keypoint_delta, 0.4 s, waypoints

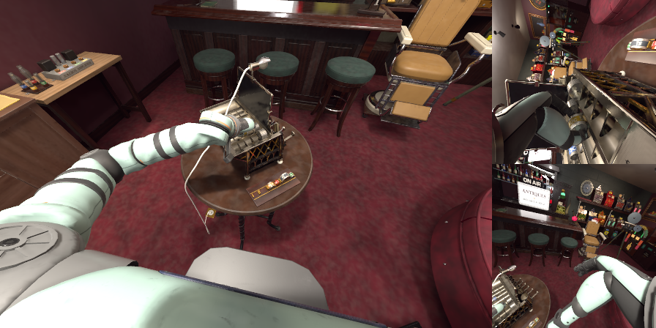R 207 -79 201, -34 87 34, 71 0 70, 81, tips 13 -10 103, 18 89 104, 3 90 105. L -10 405 452, -14 80 58, -87 18 -46, 9, tips 13 -25 104, 14 -54 105, 5 -38 53. Base. Head 11 52. Camera 588, 0 79 61, 100 0 0

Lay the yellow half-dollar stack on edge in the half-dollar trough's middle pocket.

R499500499501500501501500501 L500502500507499503492502496t501491498i501508498m500500500 B500500500
